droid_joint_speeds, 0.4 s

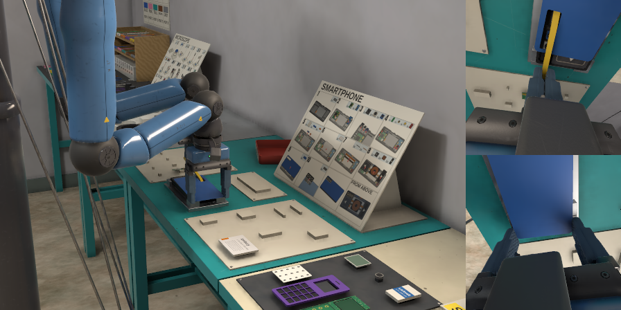R joints -22 -10 114 0 -104 -68, 348 -105 36, 0 0 -100, 100 0 0, 79. L joints -28 -2 109 -7 -111 -64, 377 85 52, -1 14 -99, -100 0 1, 6. Torso joints 702. Base. Camera -170 -1396 585, 39 87 -31, 91 -41 0

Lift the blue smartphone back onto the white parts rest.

[0.00, 0.00, 0.00, 0.00, 0.00, 0.00, 0.22, 0.05, -0.02, 0.03, 0.00, 0.00, -0.05, 1.00, 0.000, 0.000, 0.000, 0.000]
